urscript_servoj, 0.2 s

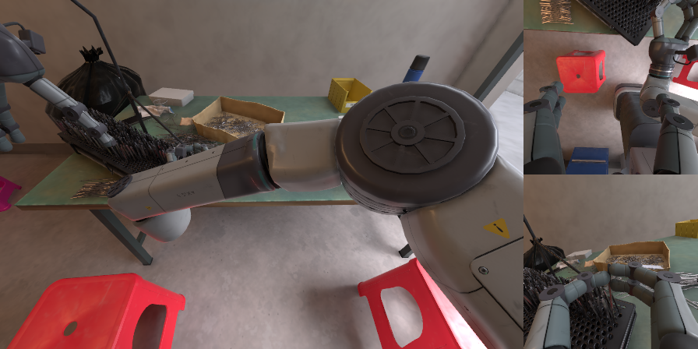R joints 133 -16 -117 76 -154 84 34, 758 167 174, 100 -3 0, -3 -99 -15, 0, tips 0 -10 130, 12 7 130, -12 6 129. L joints 160 56 -113 89 -65 107 -58, 577 312 318, 0 0 -100, 0 -100 0, 126, tips 0 75 145, 12 -74 147, -12 -74 147. Torso joints 74. Camera 307 0 486, 73 -4 -68, -4 -100 2
servoj([2.3168, -0.2826, -2.0459, 1.3348, -2.6920, 1.4612, 0.5974]) # right
rq_move(255) # right
set_thumb([0.000, -0.010, 0.130]) # right
set_index([0.012, 0.007, 0.130]) # right
set_middle([-0.012, 0.006, 0.129]) # right
servoj([2.7879, 0.9777, -1.9732, 1.5519, -1.1362, 1.8761, -1.0203]) # left
rq_move(0) # left
set_thumb([0.000, 0.075, 0.145]) # left
set_index([0.012, -0.074, 0.147]) # left
set_middle([-0.012, -0.074, 0.147]) # left
set_torso([0.074])

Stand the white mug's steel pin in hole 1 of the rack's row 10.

servoj([2.2820, -0.2871, -2.0411, 1.3150, -2.7217, 1.4595, 0.5921]) # right
set_thumb([0.000, -0.007, 0.128]) # right
set_index([0.012, 0.006, 0.129]) # right
set_middle([-0.012, 0.003, 0.128]) # right
